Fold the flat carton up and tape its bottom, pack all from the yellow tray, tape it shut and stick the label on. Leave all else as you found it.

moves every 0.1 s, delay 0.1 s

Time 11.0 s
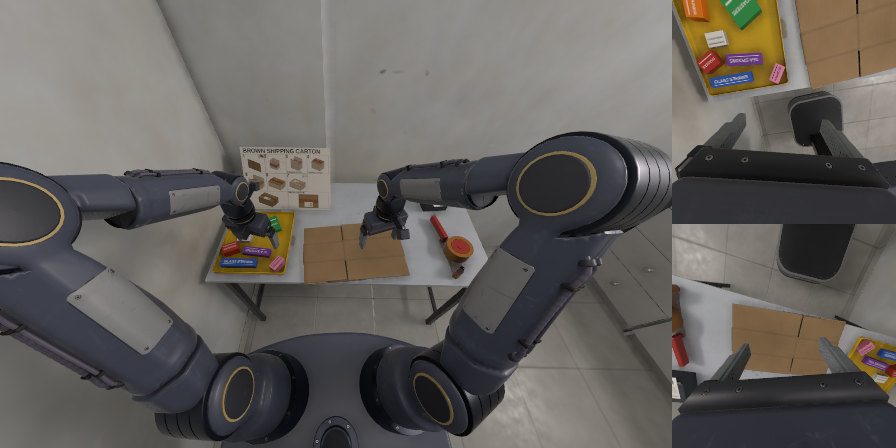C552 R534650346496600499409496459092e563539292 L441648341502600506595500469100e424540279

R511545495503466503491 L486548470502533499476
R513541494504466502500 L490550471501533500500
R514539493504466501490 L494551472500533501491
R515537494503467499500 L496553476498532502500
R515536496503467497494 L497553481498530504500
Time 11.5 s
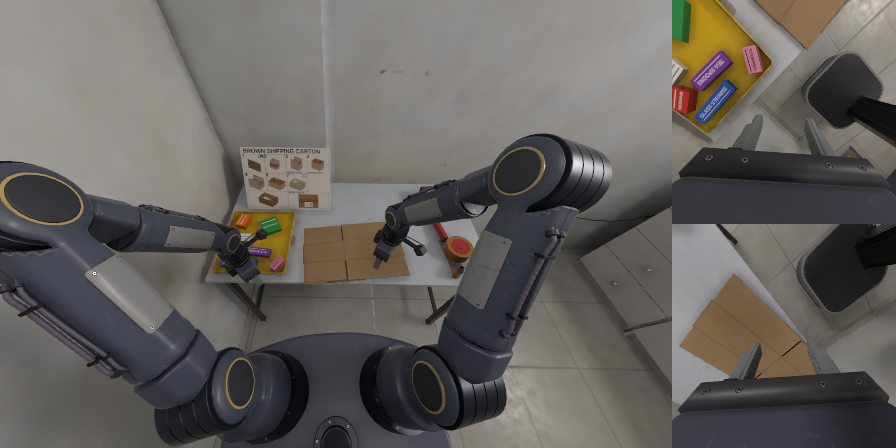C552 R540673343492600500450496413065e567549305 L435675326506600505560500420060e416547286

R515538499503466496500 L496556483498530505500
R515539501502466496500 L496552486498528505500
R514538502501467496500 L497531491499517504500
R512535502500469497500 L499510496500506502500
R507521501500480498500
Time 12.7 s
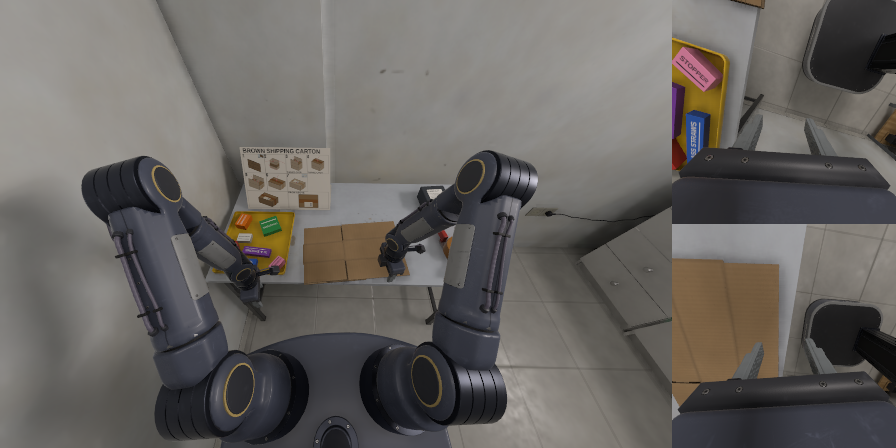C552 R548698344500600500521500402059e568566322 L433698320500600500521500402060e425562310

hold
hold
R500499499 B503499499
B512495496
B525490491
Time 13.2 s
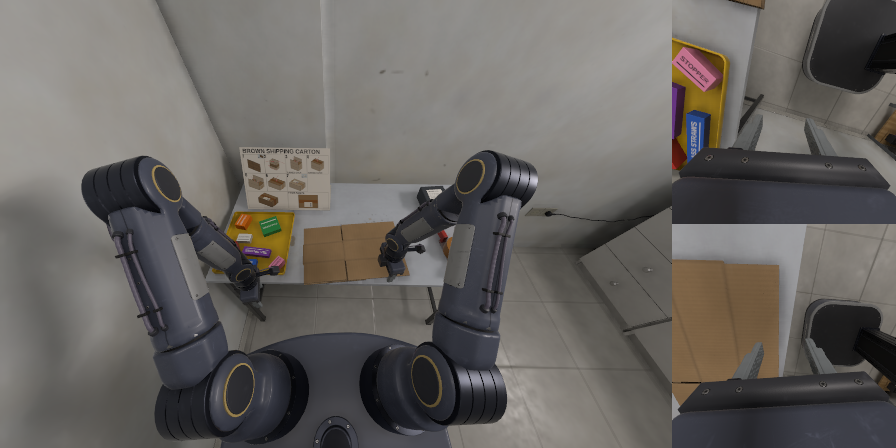C552 R549697345500600500521500402059e568566323 L434698320500600500521500402060e425562310

B538484486
B549480483
B554477481
B556476479
B556476479
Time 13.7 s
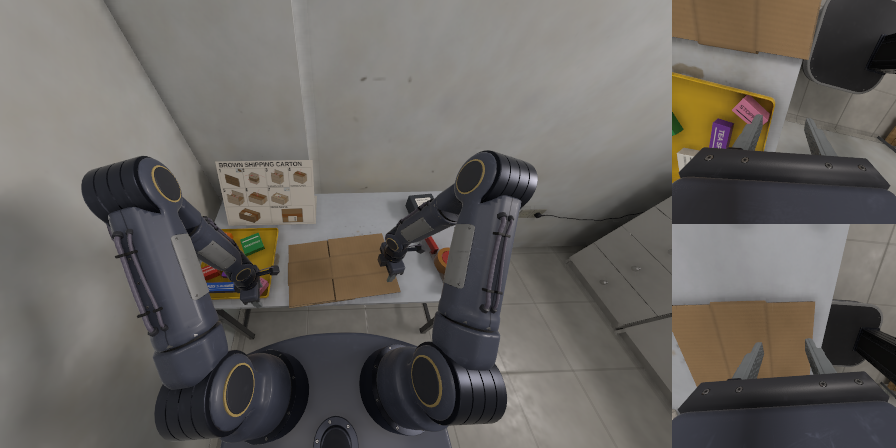C552 R549698344500600500521500402059e567566320 L434698320500600500521500402060e424562306

B552479482
B544482485
B532487488
B520492492
hold
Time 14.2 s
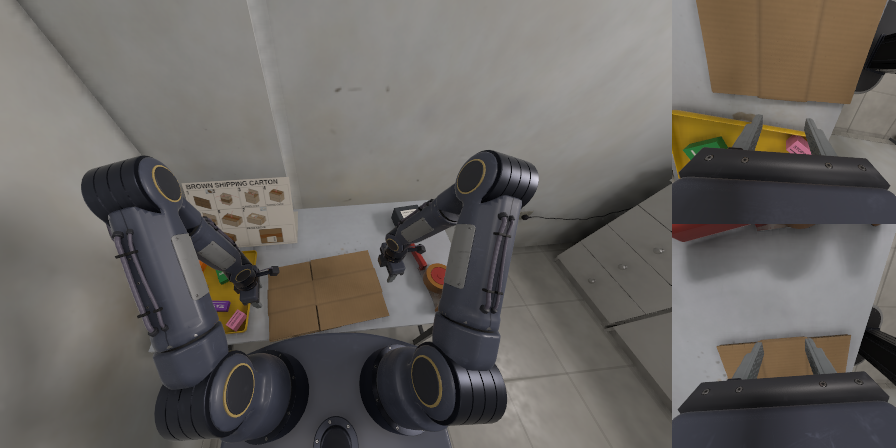C553 R548698343500600500521500402059e567566320 L433698319500600500521500402060e424561308

hold
hold
hold
hold
hold
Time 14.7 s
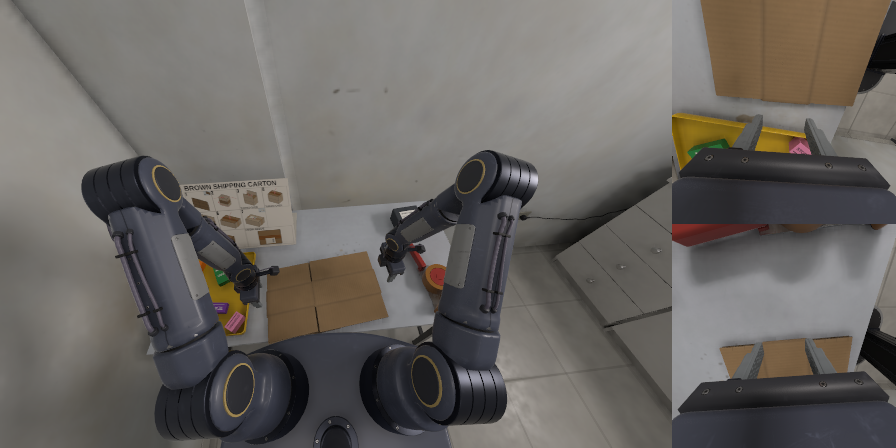C552 R548697344500600500521500402059e568566322 L433698319500600500521500402060e425562310

hold
R498516498 L497515497
R496531498 L494531496
R496537499500499500500 L493537496
R497531499 L494531497
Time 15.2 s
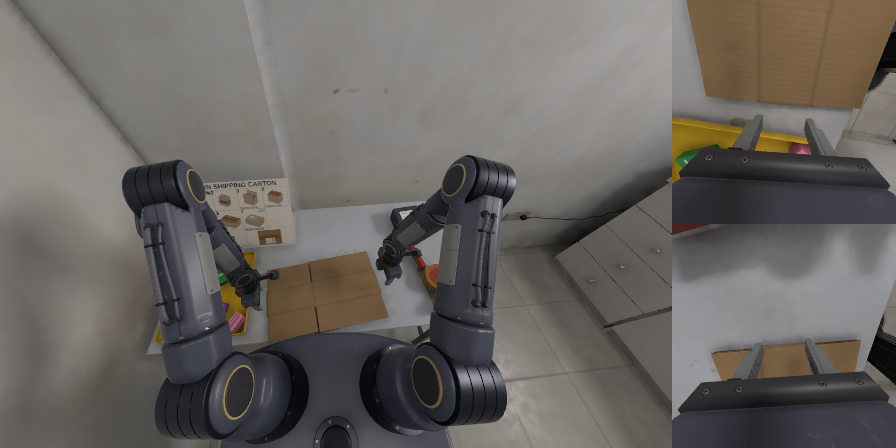C552 R547706344500600500521500402059e565571326 L432706319500600500521500402060e430567316

R498525498 L496524496
R499518499 L498518498
R500512500 L500512499
R500506499 L500506499
R500504499 L501504499
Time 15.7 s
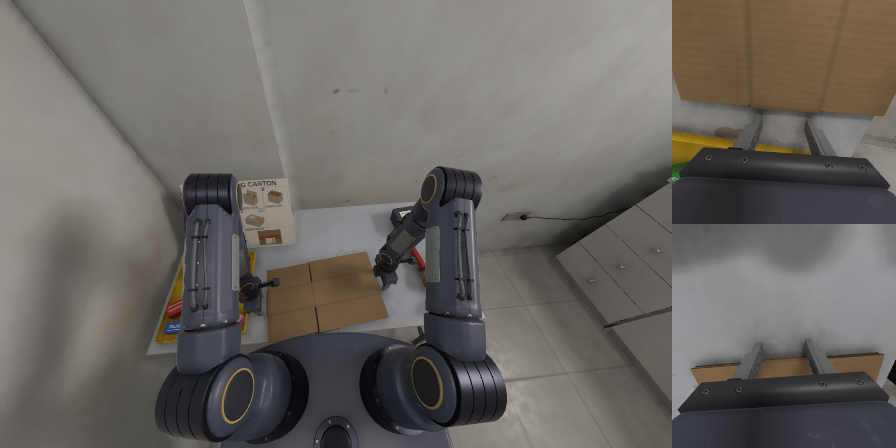C553 R547717344500600500522500402059e559581332 L430717318500600500521500402060e441581326

R500503499 L500503499
L500502499
R500501499
hold
hold
R501500499500500497500 L501500499501499497500
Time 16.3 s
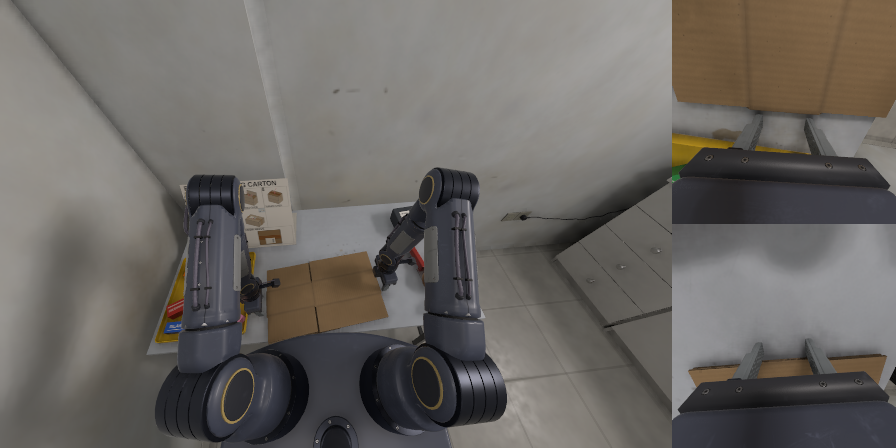C552 R547718344500600500522500402059e558582333 L430718318500600500521500402060e441582327

R500498499501500495500 L502499499501499495500
R495498498501500495500 L506498501501500496500
R489498497 L510498501
R490499497 L510499501
R493499497 L508500500
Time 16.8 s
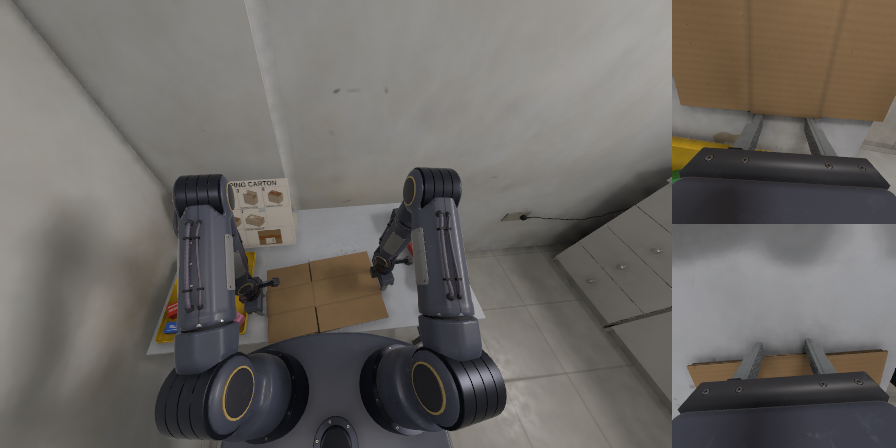C552 R545717343505600501522500402059e549581333 L432717318505600501522500402060e438581326

R492496497 L508500501
R491493498
R491492498
R490491498 L507500501
R490486498 L506500501
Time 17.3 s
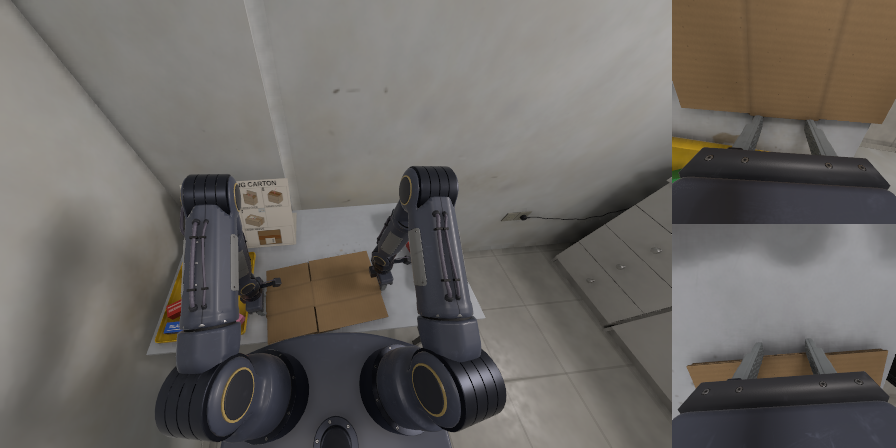C552 R544715343507600501522500402059e547579332 L432717318503600501522500402060e440581326

R490480498 L504500500
R488475497 L503500500
R488474497 L502500500
R490483497 L502500500
hold
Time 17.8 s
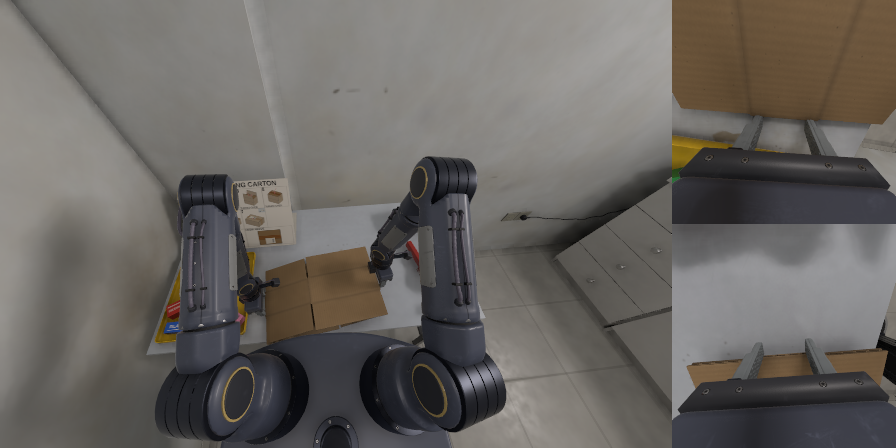C552 R542705343507600501522500402059e550570327 L432717318503600501522500402060e438582326

hold
R496499499
R495497499
R490487498500500504500
R484477496499500505500
